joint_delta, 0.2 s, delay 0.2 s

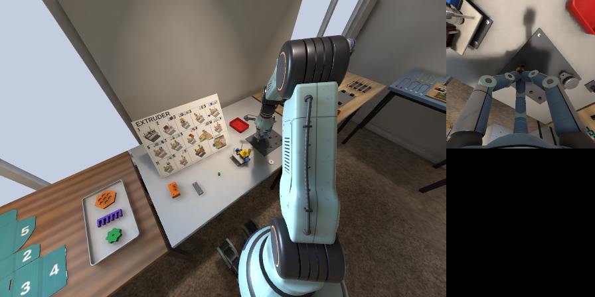R joints 40 30 98 9 44 32, 377 -335 864, 0 -1 -100, 21 -98 1, 3, tips 0 -10 146, 8 4 146, -8 5 146. Torso joints 221. Base. Head -36 51. Camera 37 165 1463, 51 -37 -78, -59 -81 0

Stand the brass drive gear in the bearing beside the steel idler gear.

R423386591484516467497t500507497i490495494m509495494 B500500500 E501500
